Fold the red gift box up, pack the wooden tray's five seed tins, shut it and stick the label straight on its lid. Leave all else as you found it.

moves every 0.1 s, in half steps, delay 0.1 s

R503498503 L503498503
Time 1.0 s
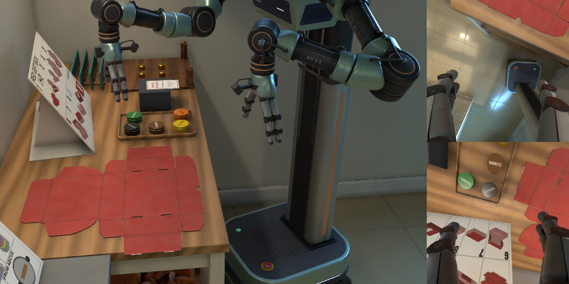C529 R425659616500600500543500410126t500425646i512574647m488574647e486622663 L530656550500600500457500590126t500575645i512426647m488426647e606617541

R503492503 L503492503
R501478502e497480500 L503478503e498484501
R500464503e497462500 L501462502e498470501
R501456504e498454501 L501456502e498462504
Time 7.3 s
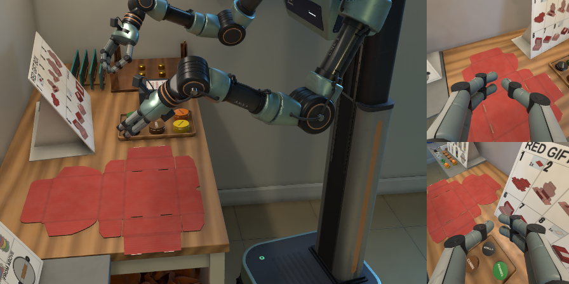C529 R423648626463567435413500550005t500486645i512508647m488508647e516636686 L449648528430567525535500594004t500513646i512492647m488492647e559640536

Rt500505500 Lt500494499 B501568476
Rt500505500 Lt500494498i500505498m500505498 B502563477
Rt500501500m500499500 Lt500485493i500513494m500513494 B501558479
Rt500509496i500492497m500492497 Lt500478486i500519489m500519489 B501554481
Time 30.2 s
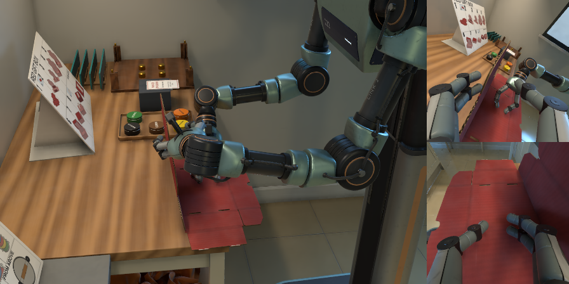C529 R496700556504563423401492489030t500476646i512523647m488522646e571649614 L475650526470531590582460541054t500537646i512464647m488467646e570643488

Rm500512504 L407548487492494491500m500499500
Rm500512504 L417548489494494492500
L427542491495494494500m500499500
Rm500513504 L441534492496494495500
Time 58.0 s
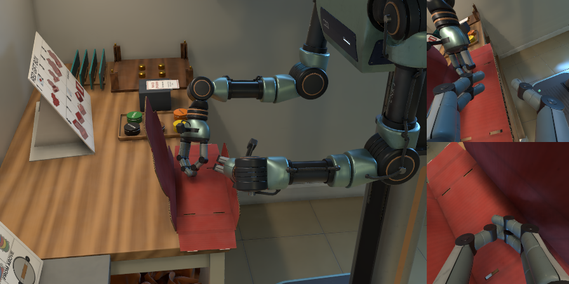C529 R485698560490583445414521547000t500503641i512498643m488497641e569648606 L514681536489552585592538488044t500531646i512470647m488470647e599650501

R494442539
R489444567 L501498502
R486448580
R491468552
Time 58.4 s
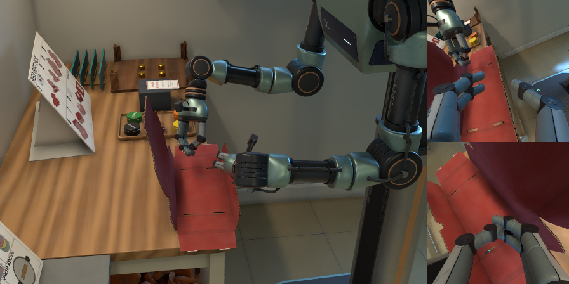C529 R483685570490583446414520547000t500503641i512498643m488497641e567649613 L514677533490552585592538488044t500531645i512470647m488470647e599649497

hold
R502498499
hold
hold
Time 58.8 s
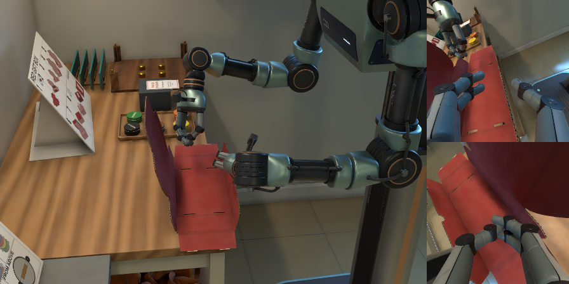C529 R482683575490583445414521547000t500503641i512498643m488497641e565648620 L514677534490552585592538488044t500531645i512470647m488470647e599649497

hold
L503498500
L504498499
hold
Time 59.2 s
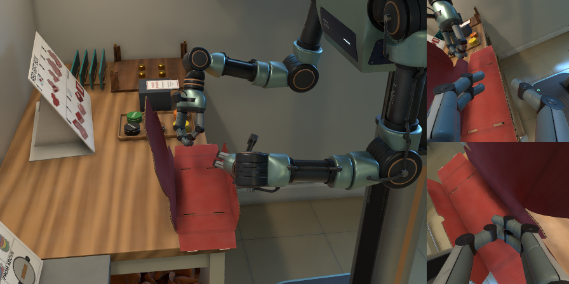C529 R482683575490583445414521547000t500503641i512498643m488497641e565648620 L514677534490552585592538488044t500531645i512470647m488470647e599649497

hold
hold
hold
R503494500 L501494502
R503484500e498484501 L503482500e498486501
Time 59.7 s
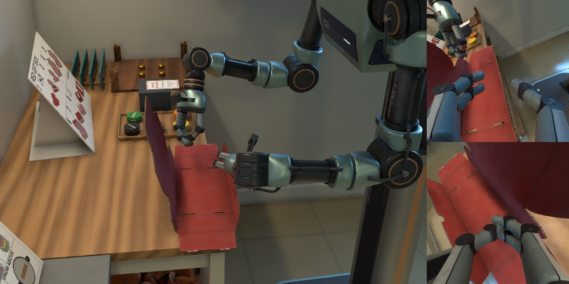C529 R482683575490583445414521547000t500503641i512498643m488497641e565648620 L514677533490552585592538488044t500531645i512470647m488470647e599649496

R503468500e498468501 L503468500e498468501
R501454502e498458501 L503456500e497458500
R503446500e496458501 L503446500e497458500
R503450500e497458500 L502450499e497458500
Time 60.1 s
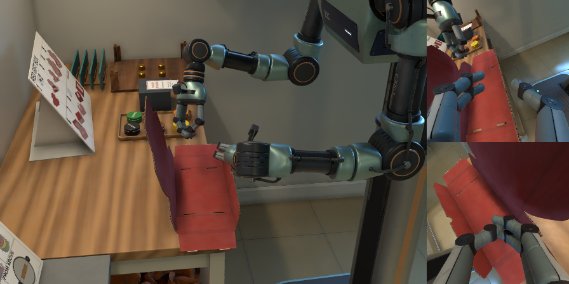C529 R482675575490583445414521547000t500503641i512498643m488497641e565643621 L515669533490552585592538488044t500531645i512470647m488470647e599644496

R503456500e497458500 L502458499e497458500
R501458502e497458500 L501458502e498458501
R500460500e497458500 L501458502e498460501
R503460500e499460498 L503458500e498460501
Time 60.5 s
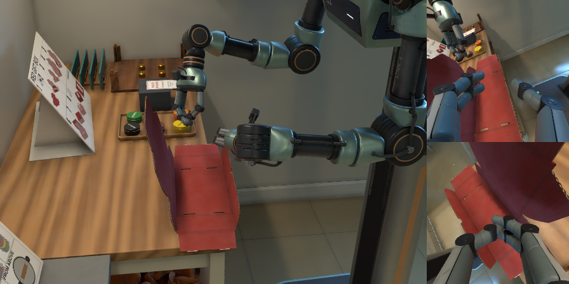C529 R482665575490583445414521547000t500503641i512498643m488497641e565634621 L514660533490552585592538488044t500531645i512470647m488470647e599635496

R503460500e500458500 L503460500e497458500
R503470500e500458500 L503470500e498458501
R503484500e500474500 Le498474501
hold
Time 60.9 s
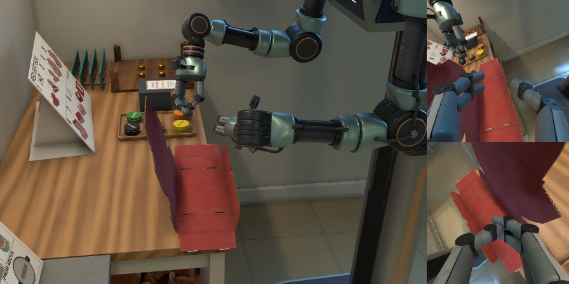C529 R482658575490583445414521547000t500503641i512498643m488497641e565625621 L515653533490552585592538488044t500531645i512470647m488470647e599626496

hold
hold
hold
hold
B496503491
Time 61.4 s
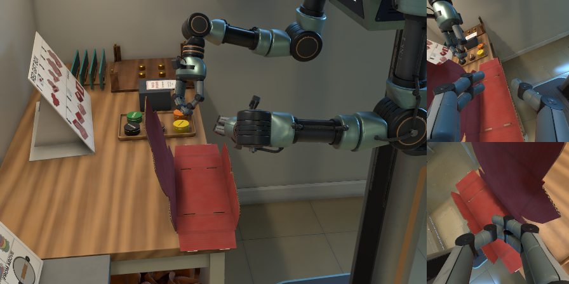C529 R482658575490583445414521547000t500503641i512498643m488497641e565624621 L514653533490552585592538488044t500531645i512470647m488470647e599625497

B491507478
B488510471
B491508478
hold
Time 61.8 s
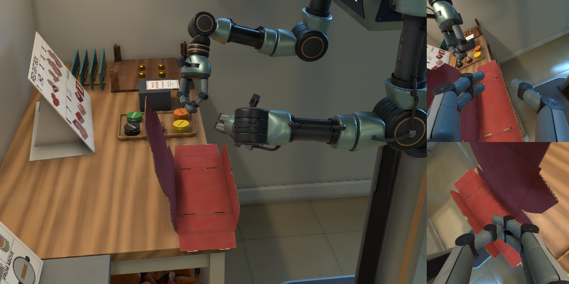C529 R486659580488583446417521551000t500503641i512498643m488497641e572624621 L516653537494552585591538483044t500531645i512470647m488470647e599625495

hold
hold
hold
hold
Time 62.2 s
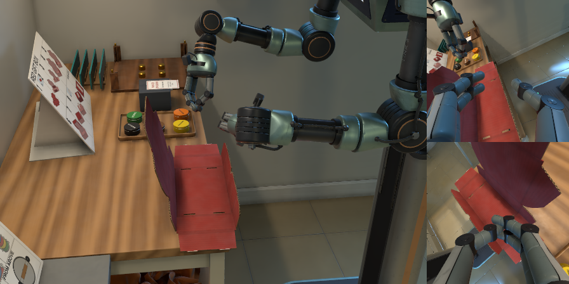C529 R488658580486583446418521553000t500503641i512498643m488497641e574624620 L517653537496552585591538482044t500531645i512470647m488470647e599625494

R507496499
hold
hold
hold
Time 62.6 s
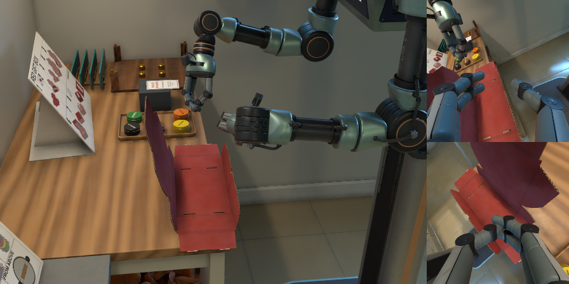C529 R488658580486583446418521553000t500503641i512498643m488497641e574624621 L517653537495552585591538482044t500531645i512470647m488470647e599625494

hold
hold
hold
hold
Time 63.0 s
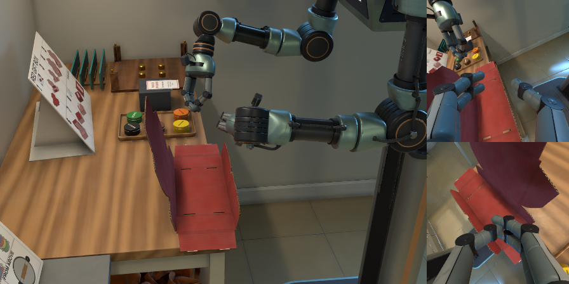C529 R487658580486583446418521553000t500503641i512498643m488497641e573624620 L517653537496552585591538482044t500531645i512470647m488470647e599625494

hold
hold
R502508506494484508500 L480520501496484493500t500495500i500505500m500505500
R503516513486466514500 L457542502491468486500
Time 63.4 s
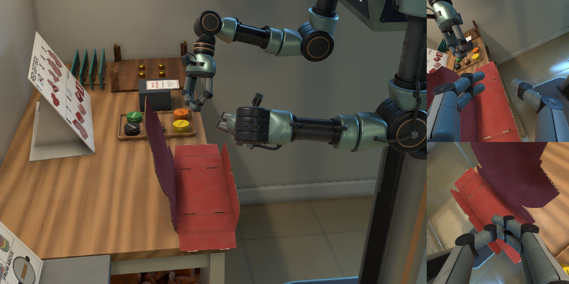C529 R488658580486583446418521553000t500503641i512498643m488497641e574624620 L517653537495552585591538482044t500531645i512470647m488470647e599625494

R503520519483460517500 L450552506489462483500t500497499i500503499m500503499
R501520517481460518500 L448552507487462482500t500489497i500509498m500509498
R503520516483460520500 L449550504489462483500t500496499i500503499m500503499
R502518514483458520500 L449552501487462485500t500492498i500506499m500506499
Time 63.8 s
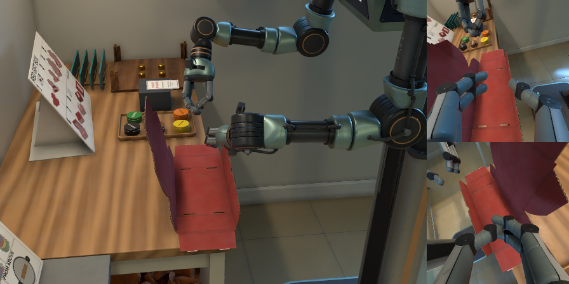C529 R488662583493575434405515527000t500503641i512498643m488497641e571623629 L507663538482559579597526503032t500525644i512476646m488476646e597625499

R502516514484460519500 L456558501490468488500t500505502i500496501m500496501
R503522519483462517500 L462568501492474491500i500496501
R500538537489474512500 L467578499496486495500m500496501
R497556558495488507500 L477580498
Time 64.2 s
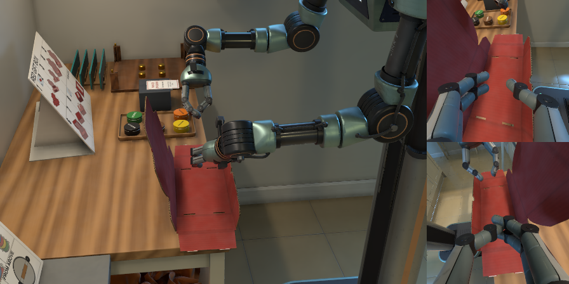C529 R488667586505566425400503496000t500503641i512498643m488497641e565620633 L496677538470567568595517525030t500524645i512477646m488477646e592625504

R497568571 L489552496
R498566572
R499538545
hold
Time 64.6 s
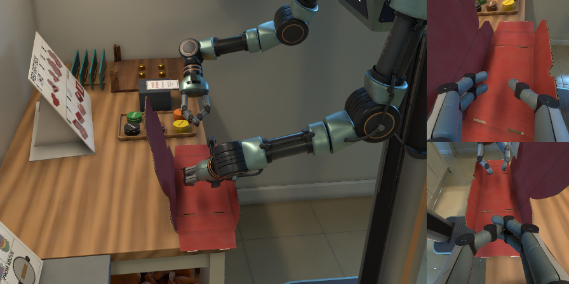C529 R487681601507564423400500490000t500503641i512498643m488497641e558617639 L492689537470567568595517526034t500526646i512475646m488475646e586624503

hold
hold
hold
hold
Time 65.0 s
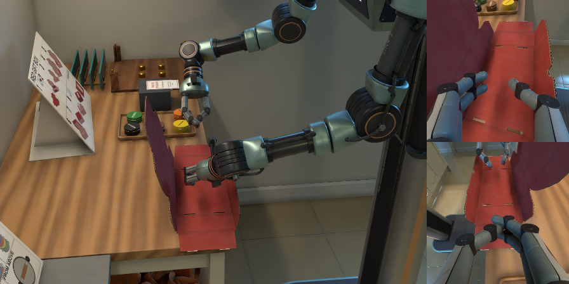C529 R487682603507564423400500490000t500503641i512498643m488497641e557616639 L493688537469567567595517526034t500526646i512475646m488475646e586624503

hold
R503498497
L502498499
hold
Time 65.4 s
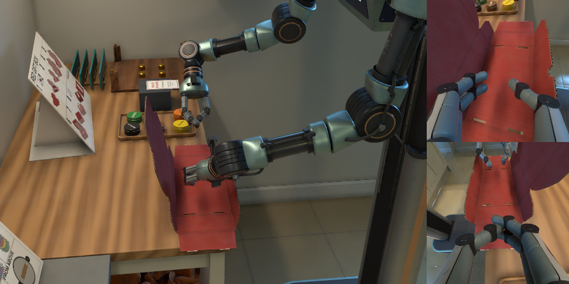C529 R487682602507564424400500491000t500503641i512498643m488497641e557616639 L492688537469567567595517526034t500526646i512475646m488475646e586624503

R502498499
hold
Rt500514490i500489494m500494498
Rt500490505i500516507m500520509
Rt500445509i500558507m500558509
Rt500412495i500589493m500596492
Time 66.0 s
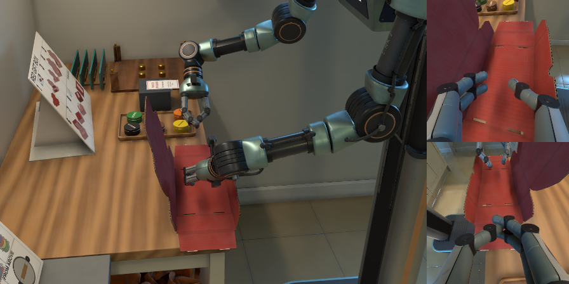C529 R487682602507564424400500491000t500501643i512500645m488499642e557616639 L492688537469567567595517526034t500526646i512475646m488475646e586624503

Rt500411481i500585481m500582487
Rt500448479
Rt500476483i500523485m500522486
Rt500490491i500509492m500513490
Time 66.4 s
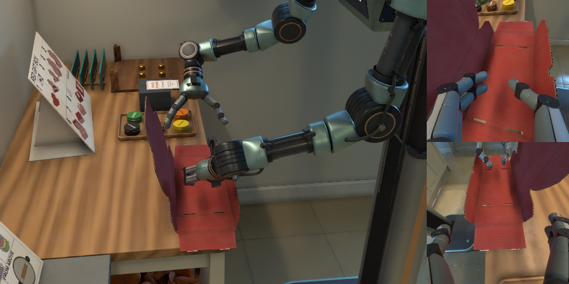C529 R487682602507564424400500491126t500408634i512593636m488589638e557616639 L492688537469567567595517526034t500526646i512475646m488475646e586624503

hold
Rt500494494m500504497
hold
L502514499
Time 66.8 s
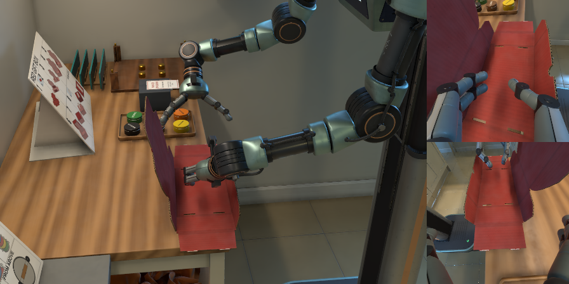C529 R487682602507564424400500491126t500399626i512601630m488600630e557616639 L492688537469567567595517526034t500526646i512475646m488475646e586624503

L503538500
L503552500
L503550500
L502540499
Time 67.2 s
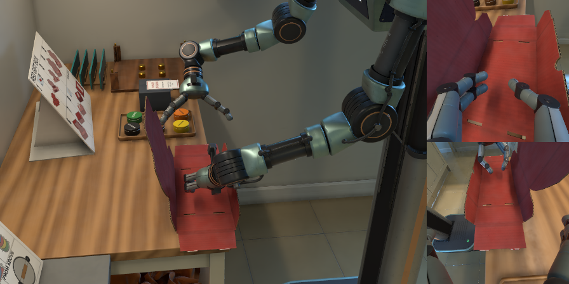C529 R487682602507564424400500491126t500398625i512600630m488603628e557616639 L493696538470567568595517526034t500526646i512475646m488475646e583623502

L503530500
L504520499497500500500
hold
hold
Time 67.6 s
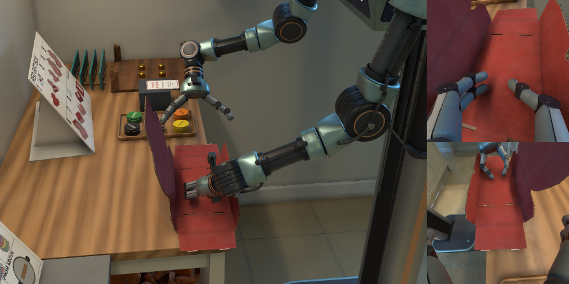C529 R488682602507564424400500491126t500398625i512600630m488603628e557616639 L492700538470566568595516526033t500525645i512475646m488475646e579622502

hold
R498504494 Lt500502501
R502532480 Lt500502502
R503558463 Lt500503502m500501501
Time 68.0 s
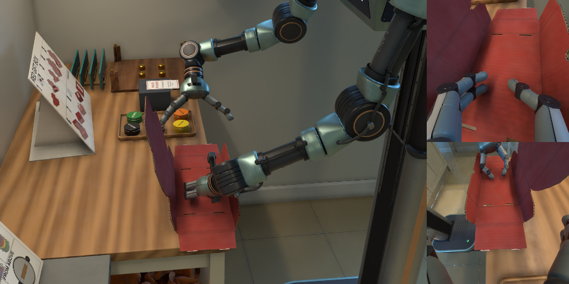C529 R487683602507564424400500491126t500398625i512600630m488603628e556616639 L492700538470567568595516526033t500525645i512475646m488475646e579623502

R504562455
R503550453 Lm500501501
R504536455
R502522459 Lt500503502
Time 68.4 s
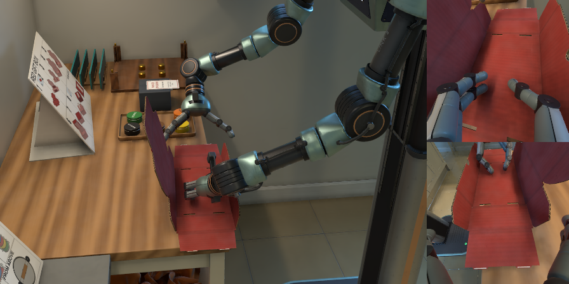C529 R489695593507564423400500490126t500398625i512600630m488603628e551615631 L492700538470567568595516526033t500525645i512475646m488475647e579623502

R501510476
hold
Ri500502498 Lm500499500
Ri500503498 Lt500504501
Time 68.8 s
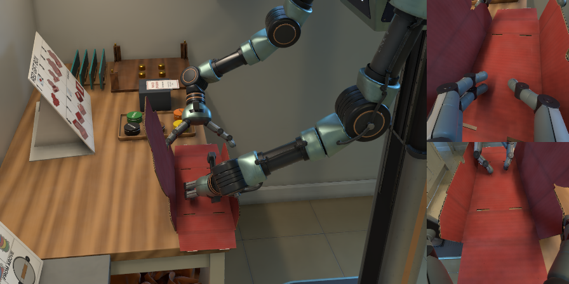C529 R489698588507564424400500491126t500398625i512600630m488603628e550616627 L492700538470567568595516526033t500525646i512475646m488476647e579623502

hold
hold
R497500500i500499500 Lt500504502
hold
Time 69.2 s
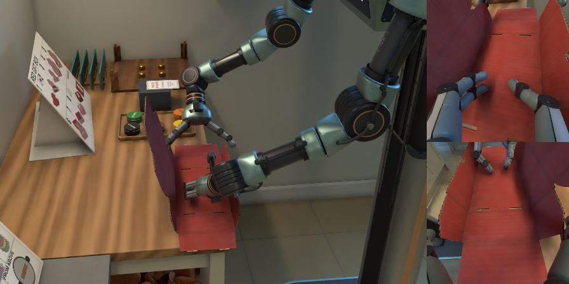C529 R489698588507564424400500491126t500398625i512603628m488603628e550616627 L492700538470567568595516526033t500526645i512475646m488476646e579623502

R497500500
R497500500
Ri500503498 Lt500505502
hold
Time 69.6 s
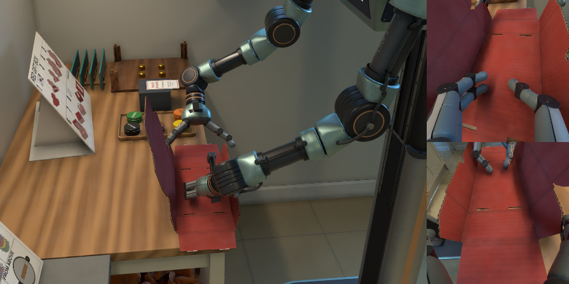C529 R489698588507564424400500491126t500398625i512600630m488603628e550615627 L492700538470567568595516526033t500525645i512475646m488475646e579623502

Rt500508507i500490506m500490506 Lm500499501
R499500498t500512510i500487508m500486508
Rt500512510i500494504m500487508
Rt500511509i500506497m500488508 Lt500505502
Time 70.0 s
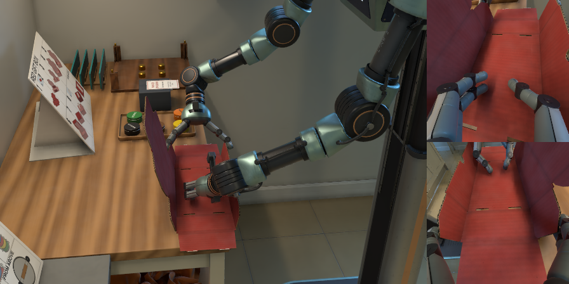C529 R489698588507564424400500491126t500407633i512593634m488592635e550615627 L492700538470567568595516526033t500526645i512475646m488476647e579623501

Rt500501501i500507496m500489508 Lm500498500
Rt500496497m500489507
R499500496t500506503i500496503m500500499
Ri500495503m500501498 Lt500506502
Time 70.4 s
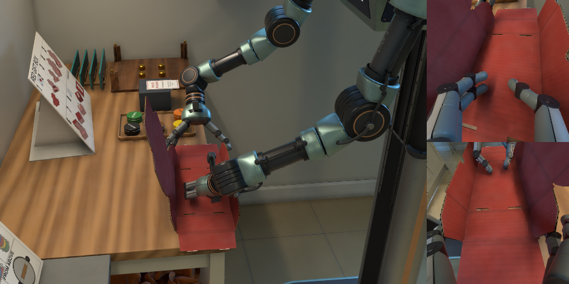C529 R489698588507564424400500491126t500409635i512600631m488581643e550615627 L492700538470567568595516526033t500526645i512475646m488475647e579623502

Rt500507504m500502498
Rt500501501m500498501 Lm500498501
R499500496i500499500m500497502
Rm500496502
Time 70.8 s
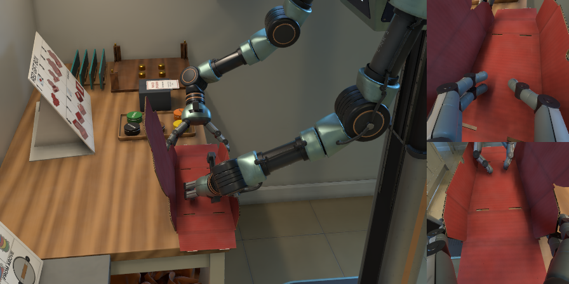C529 R489698588507564424400500490126t500415639i512594634m488582641e550615627 L492700538470567568595516526033t500526645i512475646m488475647e579623501

R499502496t500501501i500499501m500496502
Rt500502501i500498501m500496502 Lt500506502
R499500496m500496502
R499500496
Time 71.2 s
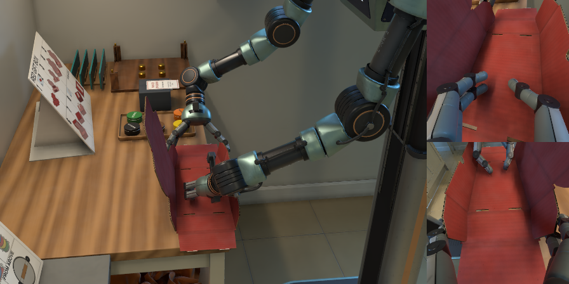C529 R489698587507564424400500491126t500415639i512593635m488580642e550615627 L492700538470567568595516526033t500526645i512475646m488475647e579623501

Rt500502501
R499500496t500502502i500499501m500497502
hold
R499500496t500503502i500498501m500497502 Lt500507501m500497500
